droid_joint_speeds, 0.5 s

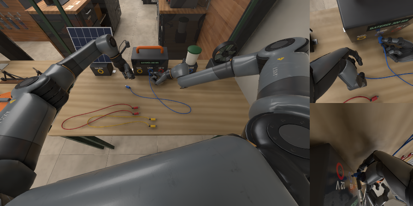R joints 73 67 -110 100 40 14 -99, 642 -123 46, 80 59 -7, -39 44 -81, 0, tips 15 37 123, 24 55 126, 6 45 64, -14 42 56. L joints 73 26 -66 39 -82 85 -148, 598 5 77, -73 -29 -62, -67 8 74, 11, tips 17 -27 108, 26 -66 109, 6 -44 75, -13 -40 67. Torso joints 657. Base. Head -14 58. Camera 117 -17 547, 51 -13 -85, -24 -97 0

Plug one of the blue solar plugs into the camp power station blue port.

[0.08, -0.05, -0.10, -0.10, 0.00, 0.14, 0.12, 1.00, 0.000, 0.000, 0.000, 0.000, 0.000, 0.000, 0.000, 0.000, 0.000, 0.000, 0.000, 0.000, 0.00, -0.01, 0.00, -0.02, 0.00, 0.00, -0.01, 0.89, 0.000, 0.000, 0.000, 0.000, 0.000, 0.000, 0.000, 0.000, 0.000, 0.000, 0.000, 0.000, 0.000, 0.000, 0.000, 0.000, 0.00, 0.00]
